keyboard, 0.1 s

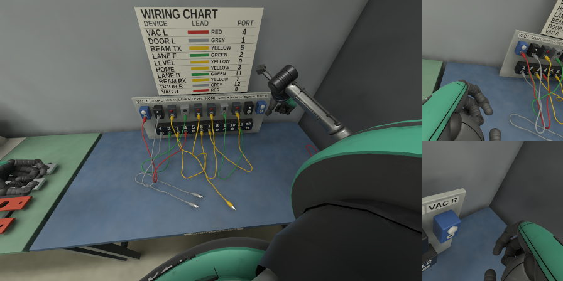R 271 358 516, -11 98 18, 86 0 51, 12, tips 17 28 106, 18 66 108, 7 44 74, -10 40 66, -21 39 60. L -477 371 202, 74 65 15, 24 -5 -97, 11, tips 18 -28 106, 17 -65 108, 6 -43 74, -10 -40 66, -21 -39 60. Base. Head -28 45. Camera 596, 0 72 70, 100 -1 0

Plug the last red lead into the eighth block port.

R> x1 B -1 -12 -0.5
